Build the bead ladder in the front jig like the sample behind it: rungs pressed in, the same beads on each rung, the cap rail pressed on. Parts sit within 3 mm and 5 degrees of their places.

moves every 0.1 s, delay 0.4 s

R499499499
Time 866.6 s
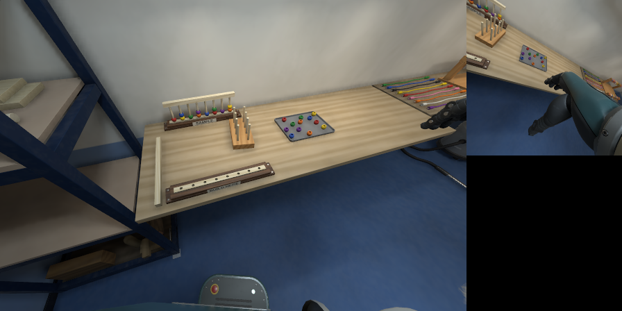C550 R594550299500600500505500600096t515488623i521606624m504606625r487607622l472604602e619558221

hold
Ri501500500r500489501l500498501
R498500499i502500500m501500500r500458494l502476507
Ri502500500m502500500r502437467l506446496
Rm502500500r503451448l507440468
Rl505463455
Rl501490466
Rl500500486
Rr500500495l500501494
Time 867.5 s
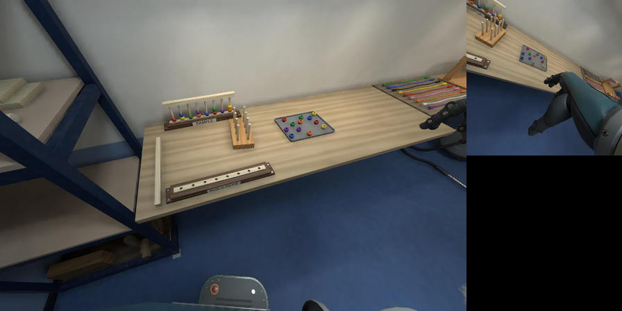C550 R594550299500600500505500600096t515488623i523605624m505606625r489549601l476561605e619558221

hold
R499500500
R501500500501501501500
R502501500501502501500
R503502500501503501500
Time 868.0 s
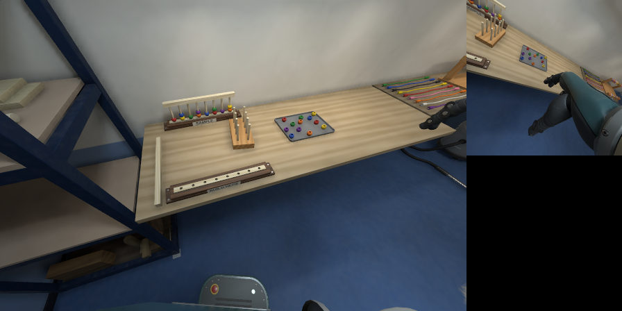C550 R594550299500600500505500600096t515488623i523606624m506606625r490540568l478539561e619558221

R504503500501503502500
R505503501501504503500e499509497
R506504502501504503500e499510499
R507505503502505504500e499513496
R508507503502505505500e498513496
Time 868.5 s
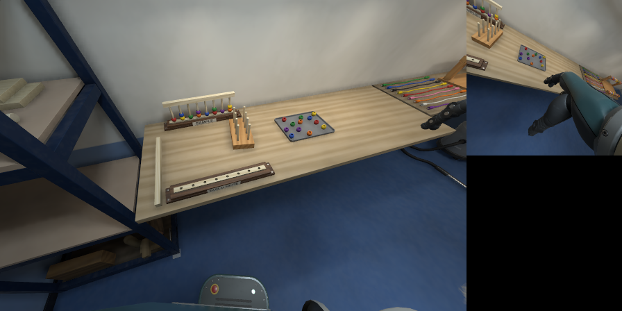C550 R596551300498600501508499600096t515488623i523606624m506606625r490540566l479539560e619559220

R508508503502506505500e498514497
R508509505503506505500e498517497
R507511506503506506500e497518500
R507511508503506507500e497519501
R506513510503506507500e497519501
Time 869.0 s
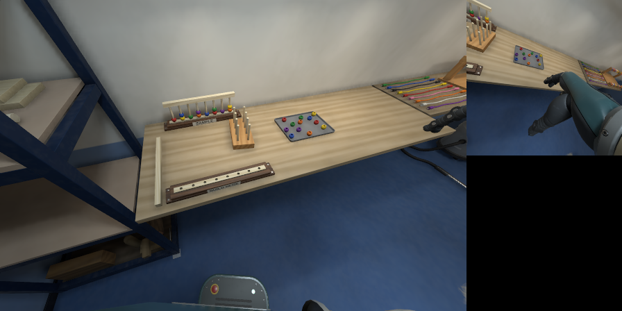C550 R600555301491599504517497598096t515488623i523606624m506606625r490540566l479539560e619564219

R505515511503505508500e496521504
R503514514503505508500e495523509
R500515517503505508500e495523511
R497516519503504508500e494524513
R494516522503503509500e494523515
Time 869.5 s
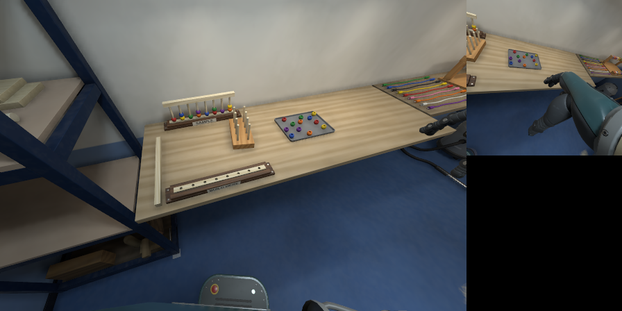C550 R604560306480597511529495596096t515488623i523606624m506606625r490540566l479539560e617572219

R490515525503502509500e493522519
R486514528503501508500e492522523
R481511531504500508500e491521526
R476510534504499508500e490519529
R470509537503498507500e489516533
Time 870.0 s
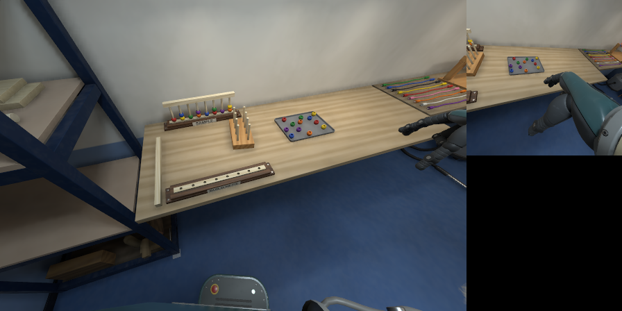C550 R604569316466592518536496593096t515488623i523606624m506606625r490540566l479539560e615583225

R464508538502496507500e488513536
R458506539502493507500e487511537
R453506538502491506500e486508538
R448506537501490505500e486504538
R445507535500489504500e486500538
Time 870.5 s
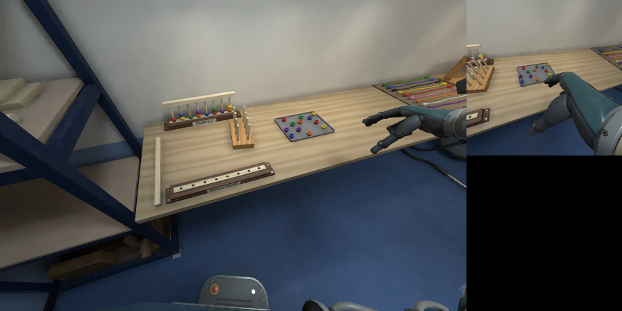C550 R592575334453585522536496593096t515488623i523606624m506606625r490540566l479539560e611593240

R442506532499488503500e485497538
R439505529499487501500e484493537
R438503525499487500500e484489536
R438503522500487498500e484486535
R440503519500488497500e483484534
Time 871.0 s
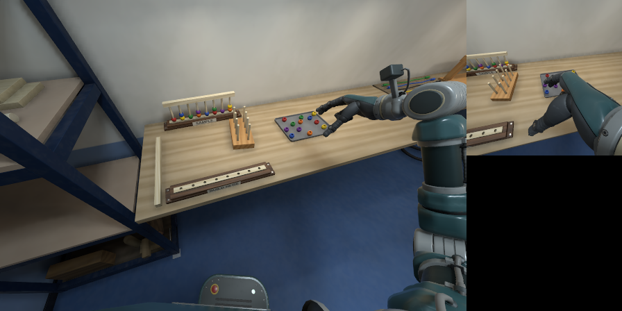C550 R567578354441580512519499598096t515488623i523606624m506606625r490540566l479539560e604595260

R442502516500489496500e483481532
R445502513500490494500e483478530
R448502511501490492500e483475528
R453502509501491492500e483474526
R458503507501492491500e484473523
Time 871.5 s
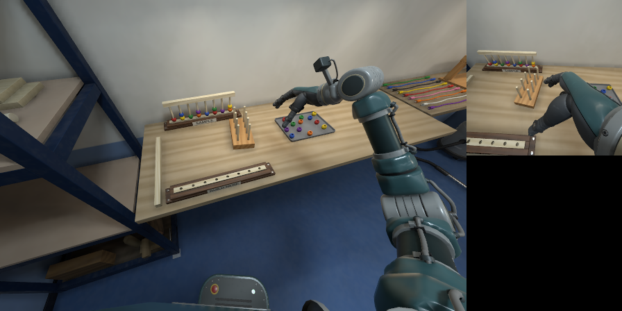C550 R535581366442582497496501600096t515488623i523606624m506606625r490540566l479539560e595588280

R463503507502493490500e485471520
R468503507503494489500e484472518
R473503506503496489500e485473515
R478503506503497490500e486472513
R483501507503497490500e486473511
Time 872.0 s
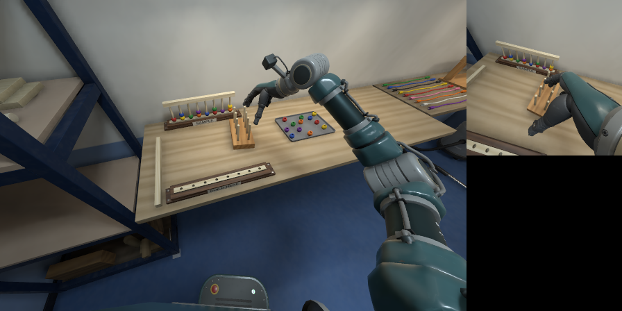C550 R512583372456589489479502598096t515488623i523606624m506606625r490540566l479539560e586575295

R487501507504497489500e486473510
R490501507504498490500
R494500506504499491500
R496499506503499491500e490475504
R498498506503499491500e492470502
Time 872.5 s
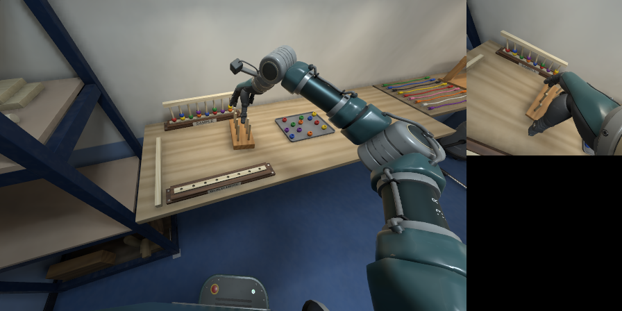C550 R501585377475596490472502596096t515488623i523606624m506606625r490540566l479539560e579561303

R499497506503500492500e491477502
R500499505503500494500e491486503
R501498505503500495500e494488501
R501497504503500496500e495490501
R500497502502500497500e496494501
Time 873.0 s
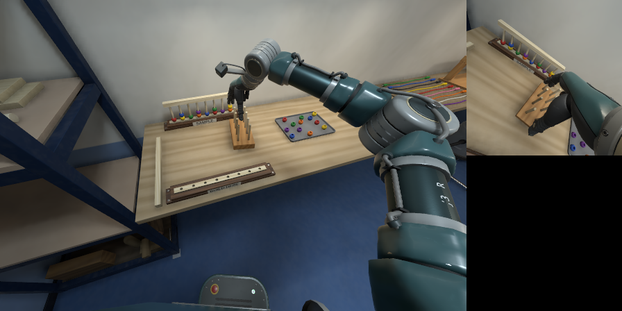C550 R499585381491600496470501595096t515488623i523606624m506606625r490540566l479539560e573548306

R500499501501501497500e496496501
R500499500
hold
hold
hold
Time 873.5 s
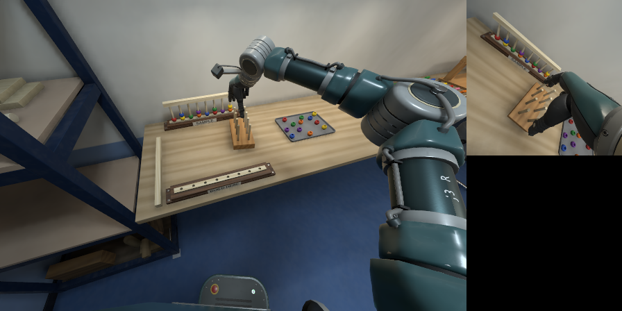C550 R500584383499600500470500595096t515488623i523606624m506606625r490540566l479539560e570541306

hold
R498500498
R497500498
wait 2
R499499498
Rt500501500i500497501m500499500
R499506499t500506501i500490501m500493500
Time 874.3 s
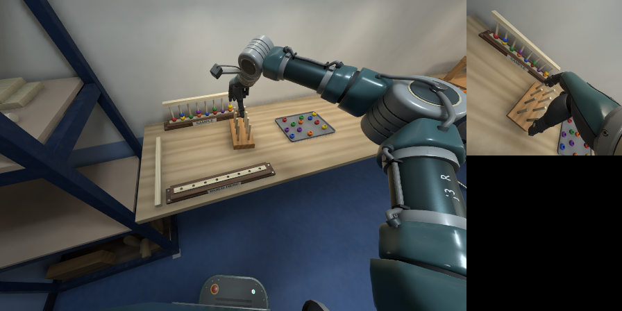C550 R500584384500600500471500596096t515488623i523606624m506606625r490540566l479539560e570540306

R499515499t500512501i500486501m500488500
R499523498t500514501i501488500m500488500
R500525499t500512500i501489500m500488500
R500522499t500511500i500489500m500488500
R499516498t500513500i500489500m500488500
R498509498t500513500i500489500m500488500
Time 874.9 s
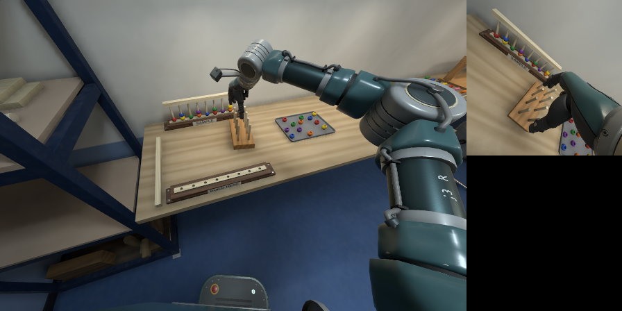C550 R500587383500600500471500596088t515494624i523595626m506599625r490540566l479539560e570542306

Rt500511500i500488500m500488500
Rt500509500i500487500m500488500
Rt500509500i500487500m500488500
Rt500510500i500494500m500489500
Rt500510500i500496500m500495500
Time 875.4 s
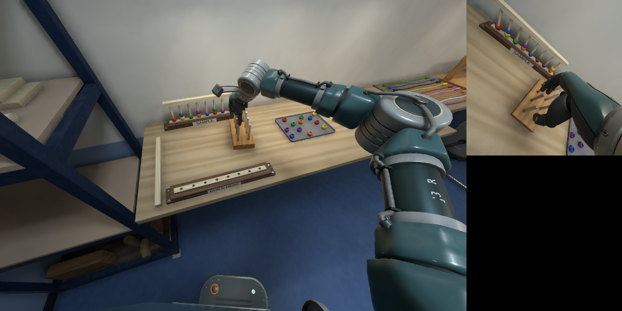C550 R500597383500600500471500596049t515515624i524577626m506580625r490540566l479539560e571547306

Rt500504500m500496500
R500501498t500500499m500499500
R505509497t500504499i499497499m500496499r500501498l500500499e506502497
R509517496t500502500i500500499m500499500r500501500
R507518496
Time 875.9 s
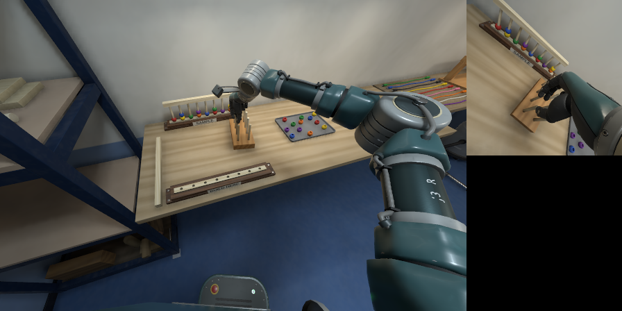C550 R500597383500600500471500596018t515530625i524562626m506563626r490540566l479539560e571547307

R501516497i500501500r500500501l501500500
R498513499
R498509499t500503500i500498501m500496500
R499505499t500505500i500496500m500495500
R500502499t500505500i500495500m500494500
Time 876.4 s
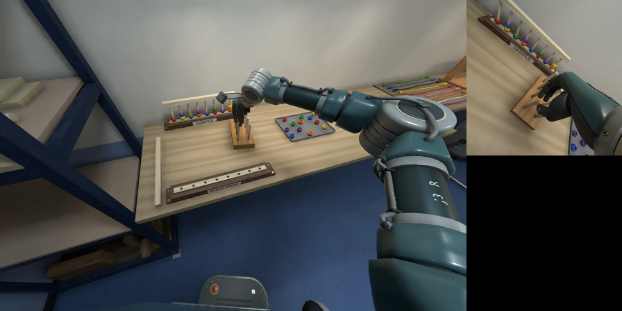C550 R503602382500600500471500596012t515533624i524561625m506560625r490541566l478539559e573549306

Rt500505500i500494500m500494500
R499500499t500505500i500495500m500495500
Rt500503499i500499499m500499499
Rt500506497i499498498m500499498r500500497l500500498
R499499499
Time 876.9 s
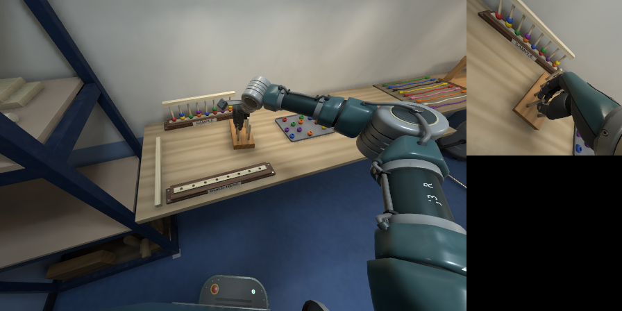C550 R503607382500600500471500596005t515537624i524557625m506556626r490540566l479539559e573551306

R499493499t500507498i499495499m500496499r500500497l500500497
R499485499t501506499r500500497
R499476498r500500497l500501498
R496472494500499500500e501486498
R485480482r500501498l500501498e499486499
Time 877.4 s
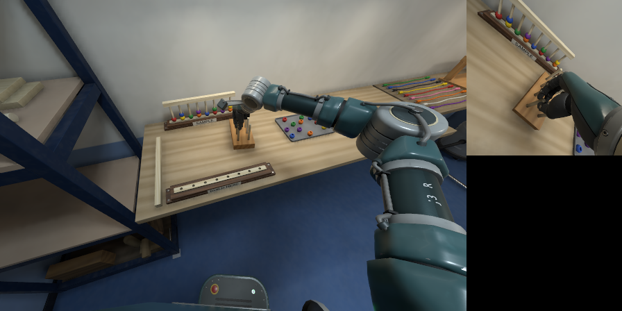C550 R503607382500600500471500596001t515539624i524556625m506553625r490540564l479539558e573551306

R474493468500498500500
R467501459500497500500
R466501457500497500500
R466500457500497500500
R466500457500497500500e487494505
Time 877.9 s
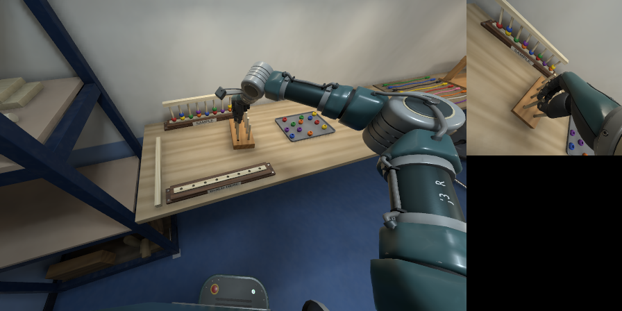C550 R501597379500600500470500595000t515538624i524556626m506552626r490541560l479540555e573546305

R465501456e484493506
R466501456500498500500e480495507
R466501457500497499500e477498508
R466500457500497500500e474498508
R465500457499497500500e472497508
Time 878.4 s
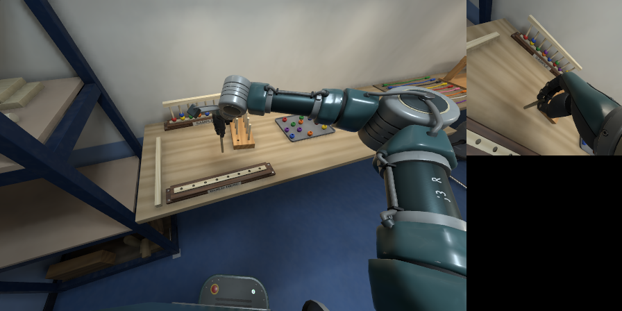C550 R483597358500600500465500594000t515539624i524556626m506551625r490541560l479540554e570544307

R466501457499497500500i498495498m500500499r499501499e469495507
R468501459500497500500
R471501464500498500500
R478500473500498500500
R485500481
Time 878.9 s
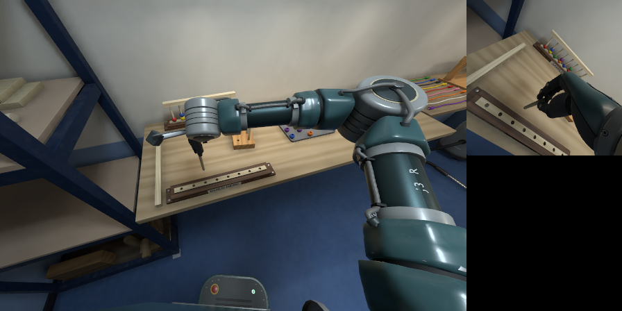C550 R466597336500600500461500592000t515539624i524556626m506551625r490541559l479540554e558542311

R493500490
hold
hold
hold
hold
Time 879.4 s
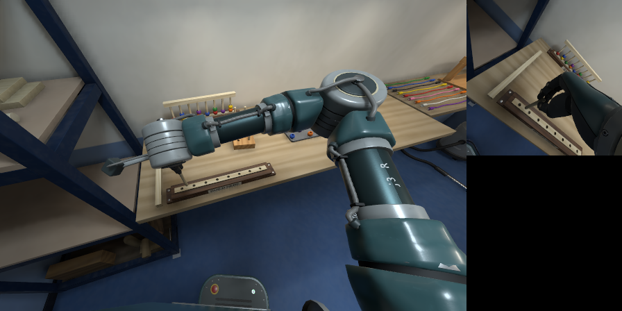C550 R453598320500600500458500591000t515539624i524556626m506552625r490542559l478540554e544540313

hold
R500500500
hold
hold
hold
R491504497
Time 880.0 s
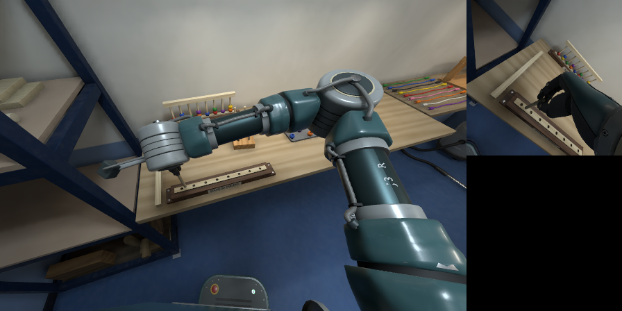C550 R452598319500600500458500591000t515539624i524556626m506552625r490542559l478540554e543540313

R484508497
R486508497
R494507499
R500507499
R500507499
R500506499
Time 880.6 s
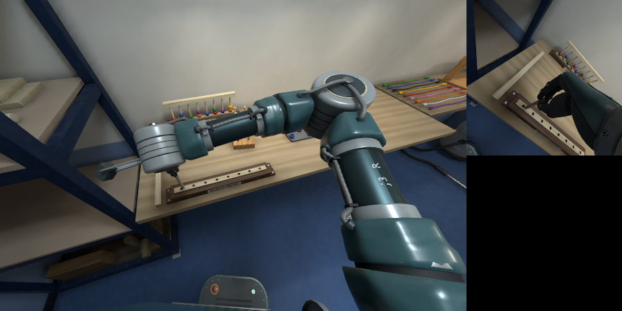C550 R449599319500600500458500591000t515539624i524556626m506552625r490542559l478540554e540542314

hold
Rt501506498m500501501
hold
R500503498501500500500e501499500
R501511498504500502500e501502500
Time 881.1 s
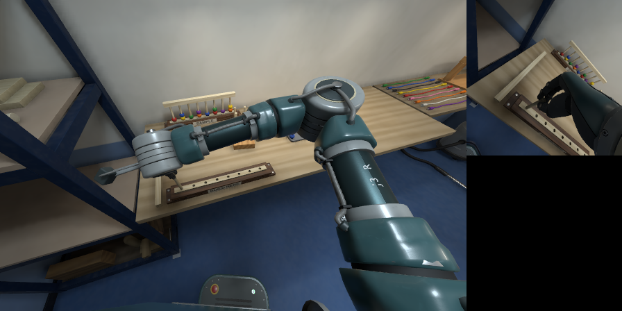C550 R448603319500600500458500591000t515539624i524556626m506551624r490542559l478540554e539544314

R502519498508500504500
R503523498510500505500
R503524498511500505500
R503525498511500505500
R502524498510500505500
R501521498507499503500
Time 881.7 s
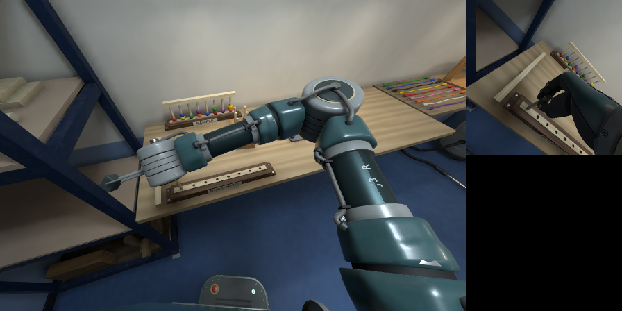C550 R448607319496600508458491590000t515540624i524556626m506551625r490542559l478540554e539546314

R500519498
R499518499500500500500e498509500
R498519500t501504499i499496499e497508500
R498520500t500502500i500499500
R499523500t500501500i500501500
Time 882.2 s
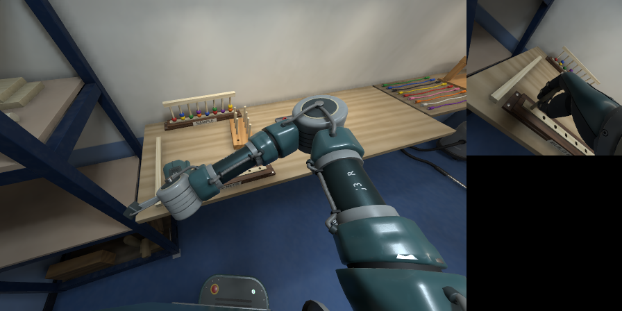C550 R449617319489597523459474587000t515540624i524556626m506552625r490542559l478540554e539554315

R499521500t500500499i500502500m500502500
R500518499t501500499i500503500m500503500
Rt501499499i500503500m500503500
Rt501497500i500505500m500507500r500500501l500500501
Rt501497500m500507500r500498503l500499502
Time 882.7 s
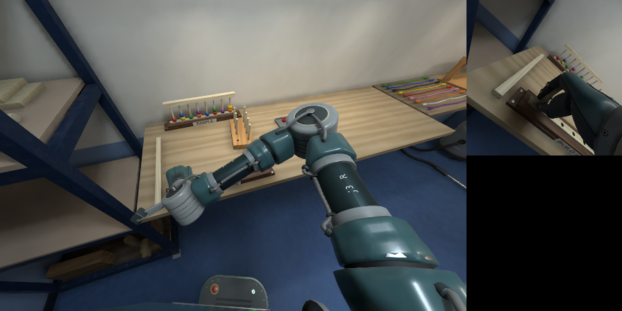C550 R448623320488596525459472587002t514537625i524556626m506552625r490542559l478540554e537558316

Rt500497500i500504500m500507500r500499504l501499504
Rt500499500r500499505l501499504
Rl501500503
R502512499t500501500i500500499m501501500l500500502
R502502499i500499499r500500501
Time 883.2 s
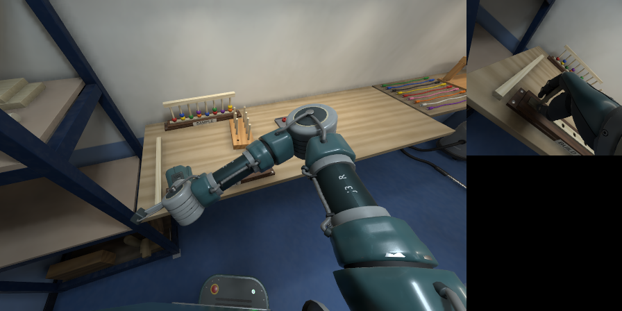C550 R448623320487596525459472587012t515533624i524561626m506559625r490541560l478540555e537558316

R501489500i500499500m501499501r500500501e503489501
R500472500i500499500
R500460499498500498500i500498500m500498500e506471499
R500456498495500496500e506469498
R499459500490500495500e505468496
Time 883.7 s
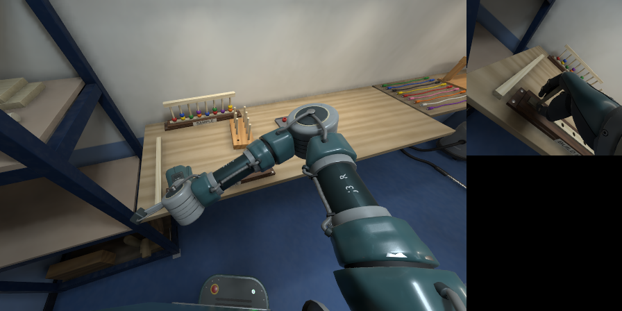C550 R449622320488596524459473587015t515533624i524563625m507564625r490540565l478539559e538557315

R499463503486501493500m499499500e504473496
R505471509486501493500e510480496
R517480519490501495500
R529490529494502498500
R537497535497503499500
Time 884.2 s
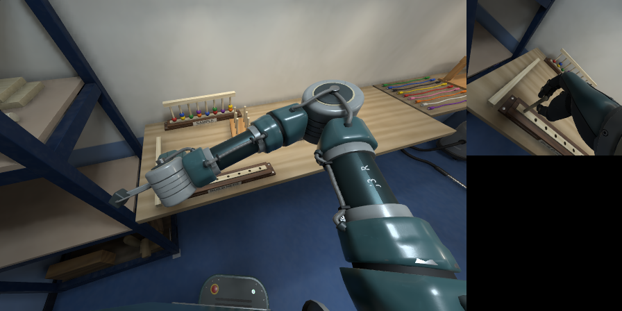C550 R449604319493598516458483589013t515533624i524561625m507562625r490540566l478539559e541543314

R539502537499503500500
R538503537500503500500
R537503537501503500500e532505491
R537503536501503499500
R537503537501503500500
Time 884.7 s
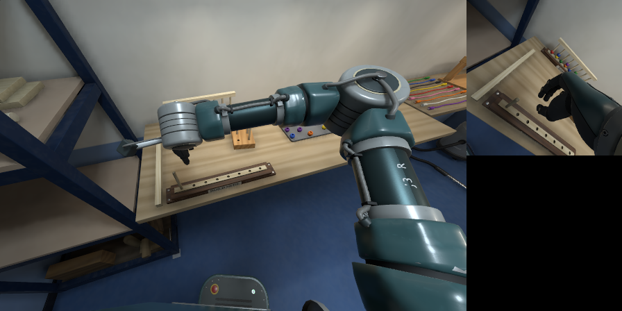C550 R460594330500600500460500592013t515533624i524561625m506561625r490540566l478539559e553539311

R537503537500503500500
R537502537500503500500
R537502537500503500500e517505492
R537503537500503500500e514504493
R537502537501503500500
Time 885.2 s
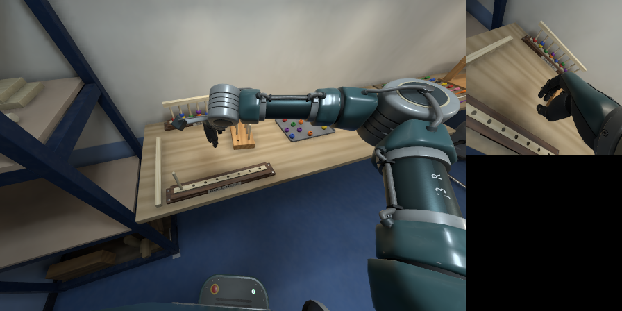C550 R481597350500600500465500594013t515533624i524561625m506561625r490540566l478539559e570542307

R535502535501502500500
R533501533500502500500
R528502527500502499500
R520501520501502499500
R511500511
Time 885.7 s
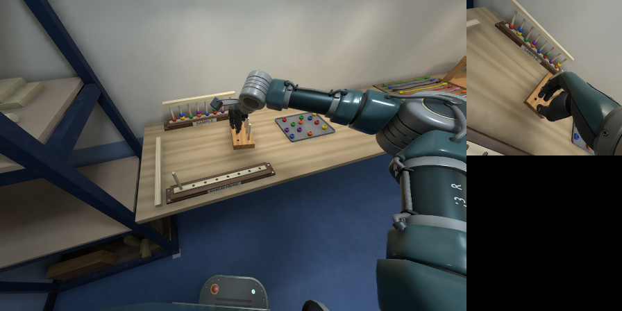C550 R502598370500600500470500595013t515533624i524561625m506561625r490540566l478539559e579545302

hold
R499500500
hold
hold
R499509499
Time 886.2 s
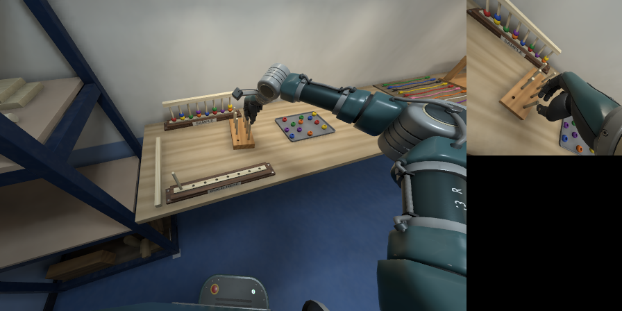C550 R515599383500600500473500596013t515533624i524561625m506561625r490540566l478539559e580548301

R499517499e499505501
R499520500
R499515500t500502500i500499501m500497500
R499510499t500504500i500497501m500495500
R499504498t500504500i500495500m500495500
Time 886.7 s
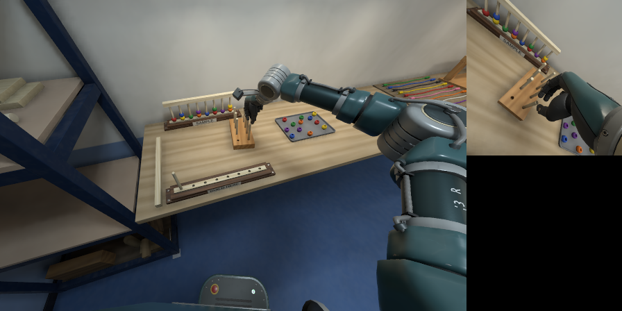C550 R515600383500600500473500596013t515533624i524561625m506561625r490540566l478539559e580549302

Rt500504500i500493500m500495500
R499500499t500504500i500494500m500495500
Rt499500500m500497500
Rt500505498i499498498m500499498r500500499l501500499
R499499499t501507497i499498498m500499498r500500497l501500497
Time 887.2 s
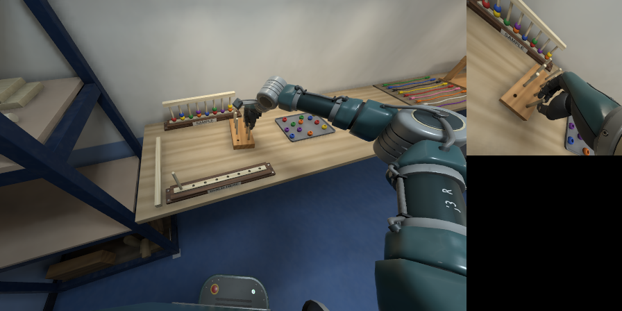C550 R515607383500600500473500596006t515536624i524558626m506557626r490540566l478539559e580551302

R499494499t501509498i499497499m500497499
R499487498t501507499r500500497l500500497
R499477498t501506499i499495499m500496499r500500497
R497472496l500501498
R487479484
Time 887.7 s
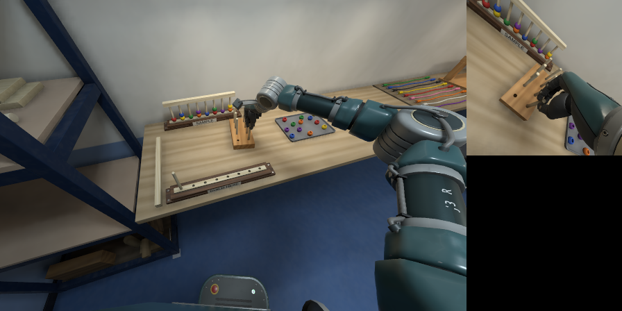C550 R515608384501600500473500596002t515538624i524555625m506554625r490540565l479539558e580551302

R475493470i499495498r500501498l500501499e500492499
R468499462e497493501
R465501459e494495503
R465500458e492495504
R465500457
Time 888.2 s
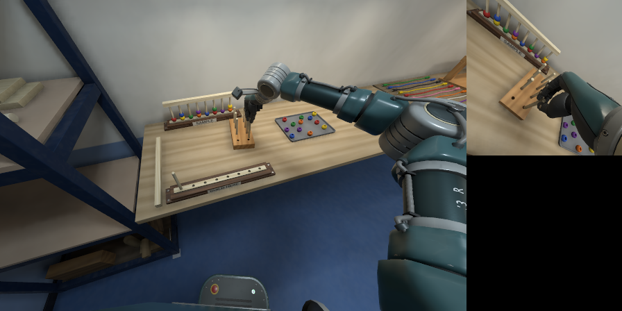C550 R513598381500600500473500596001t515538625i524555626m506553626r490540561l478540555e580547301

R465500457
R465501458
R465501458e481495509
R465501458e477494510
R465500458e473496511
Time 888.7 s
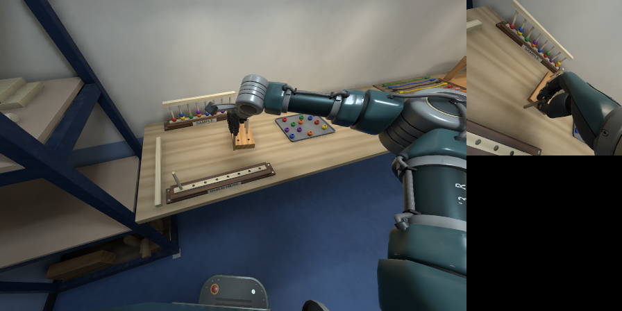C550 R496598361500600501473499596001t515538625i524554626m506553626r490541559l478540554e578543303

R466500459e471495510
R468501461
R471500464
R477500472
R484500481
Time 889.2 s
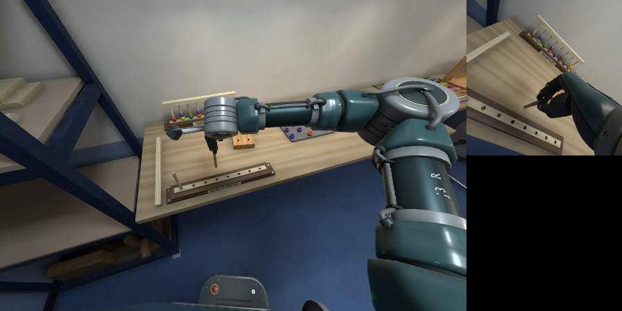C550 R478598339500600500473500596001t515538625i524554626m506553626r490541559l478540554e566541308

R492500490
hold
hold
hold
R490504499
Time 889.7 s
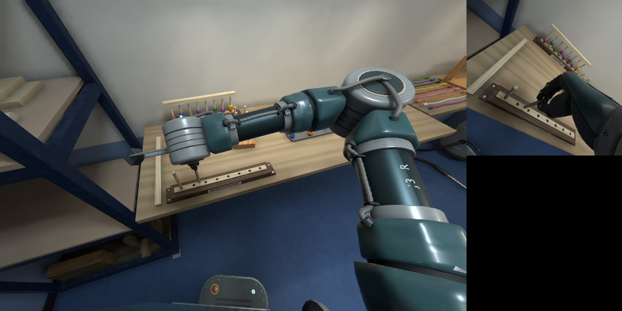C550 R465598323501600500473500596001t515538625i524554626m506553626r490541559l478540554e553539312

R483508499t502506498r500501500l501500499
R486508499500500500500
R494506500
R499506499
R500508499
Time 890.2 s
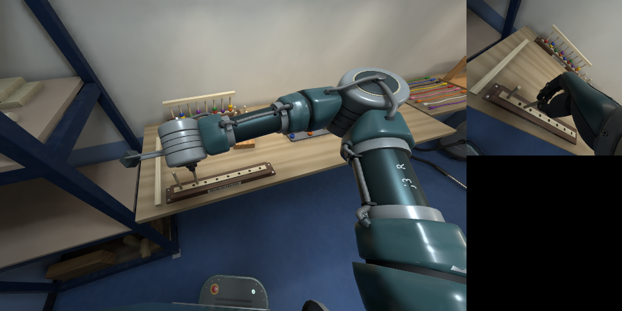C550 R463598323500600500473500596001t515538625i524554626m506553626r490541559l478540554e550539312

hold
hold
Rt500506498
hold
R500504499501500500500
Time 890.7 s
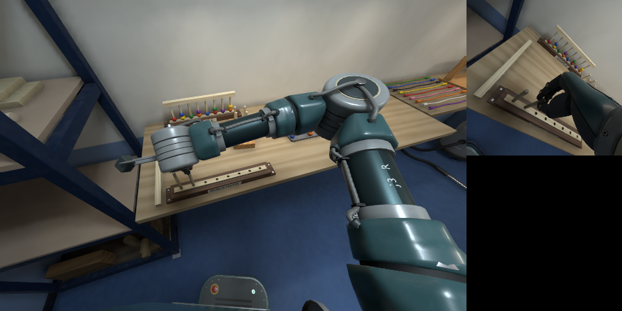C550 R459602323500600500473500596000t516538624i524554626m506552625r490542559l479540553e547542313

R500512498505500502500e498503500
R500520497509500503500
R500524497511500503500
R500524497511500503500
R499524496512500503500
R500524496511500503500
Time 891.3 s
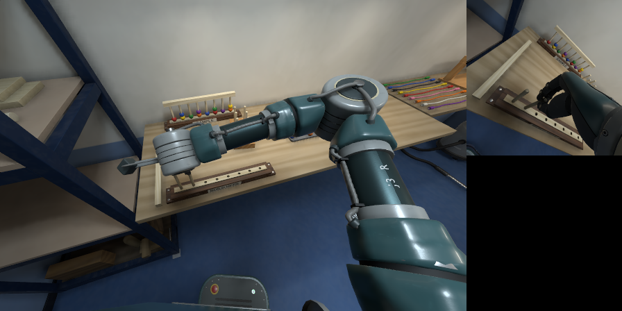C550 R459604323499600503473497596000t516539624i524554626m506552625r490542559l479540553e547543313

R499522497507500502500
R499519498
R499519500e498510501
R499520500t500504499i499498499e498508501
R499521500t500502499i500499500
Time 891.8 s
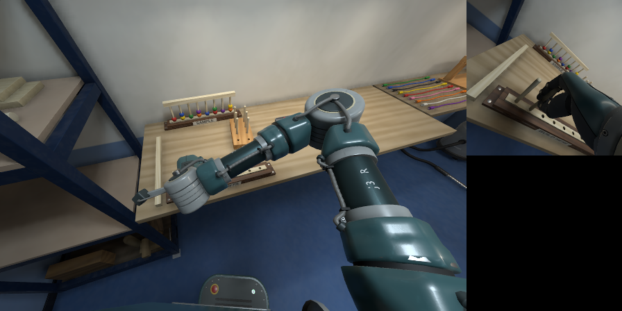C550 R460616323493597524474475593000t516540624i525555626m506550624r490542559l479540553e543552315

R499523500t500501500i500501500m500501500
R499519500t501500499i500502500m500502500
R499519499i500503500m500503501
Rt501499499i500503500m500504501
Rt500497500i500506500m500510502r500500501l500500501
